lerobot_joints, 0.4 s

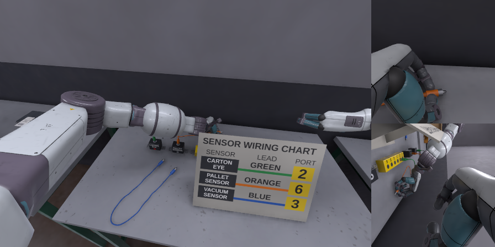R joints -35 124 23 96 28 42 0, 754 -310 253, 74 38 -55, -35 92 17, 15, tips 24 34 133, 26 83 136, 8 54 93. L joints 93 33 -105 87 24 -37 126, 845 16 3, 19 -56 -81, -94 -34 1, 0, tips 24 -42 132, 27 -70 135, 9 -55 82. Torso joints 516. Base. Head 16 41. Camera 172 23 646, 72 21 -66, 28 -96 0
{"right_j1.pos": -35.2, "right_j2.pos": 123.6, "right_j3.pos": 23.1, "right_j4.pos": 95.5, "right_j5.pos": 28.1, "right_j6.pos": 42.2, "right_j7.pos": -0.1, "right_grip.pos": 12, "right_thumb_x.pos": 24.1, "right_thumb_y.pos": 33.6, "right_thumb_z.pos": 133.2, "right_index_x.pos": 25.8, "right_index_y.pos": 83.0, "right_index_z.pos": 135.8, "right_middle_x.pos": 8.3, "right_middle_y.pos": 54.4, "right_middle_z.pos": 92.8, "left_j1.pos": 92.5, "left_j2.pos": 32.8, "left_j3.pos": -105.1, "left_j4.pos": 86.8, "left_j5.pos": 23.8, "left_j6.pos": -37.1, "left_j7.pos": 126.5, "left_grip.pos": 0, "left_thumb_x.pos": 24.2, "left_thumb_y.pos": -41.8, "left_thumb_z.pos": 132.3, "left_index_x.pos": 27.1, "left_index_y.pos": -70.2, "left_index_z.pos": 135.2, "left_middle_x.pos": 8.8, "left_middle_y.pos": -54.6, "left_middle_z.pos": 82.3, "t1.pos": 515.5, "forward.pos": 0.0, "left.pos": 0.0, "turn_left.pos": 0.0, "pan.pos": 16.3, "tilt.pos": 41.3}

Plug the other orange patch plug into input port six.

{"right_j1.pos": -35.3, "right_j2.pos": 123.7, "right_j3.pos": 23.1, "right_j4.pos": 95.5, "right_j5.pos": 28.1, "right_j6.pos": 42.2, "right_j7.pos": -0.1, "right_grip.pos": 13, "right_thumb_x.pos": 24.1, "right_thumb_y.pos": 33.4, "right_thumb_z.pos": 133.3, "right_index_x.pos": 25.9, "right_index_y.pos": 83.0, "right_index_z.pos": 135.7, "right_middle_x.pos": 8.2, "right_middle_y.pos": 54.5, "right_middle_z.pos": 92.8, "left_j1.pos": 95.5, "left_j2.pos": 34.2, "left_j3.pos": -105.9, "left_j4.pos": 89.7, "left_j5.pos": 26.5, "left_j6.pos": -38.1, "left_j7.pos": 125.6, "left_grip.pos": 0, "left_thumb_x.pos": 25.2, "left_thumb_y.pos": -44.3, "left_thumb_z.pos": 131.8, "left_index_x.pos": 28.1, "left_index_y.pos": -66.7, "left_index_z.pos": 133.7, "left_middle_x.pos": 8.8, "left_middle_y.pos": -54.7, "left_middle_z.pos": 81.9, "t1.pos": 515.6, "forward.pos": 0.0, "left.pos": 0.0, "turn_left.pos": 0.0, "pan.pos": 16.2, "tilt.pos": 41.3}
